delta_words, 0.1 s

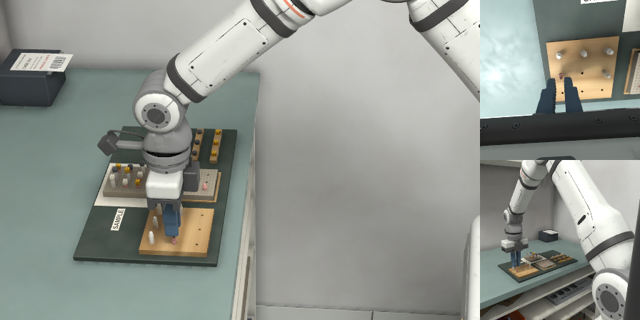R -117 752 876, -1 100 0, 8 0 100, 12. Base. Camera 815, -1 58 81, 100 2 0

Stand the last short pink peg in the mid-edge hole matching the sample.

R right 1 down 9 away 1 tipaway 0 open 5 B500500500
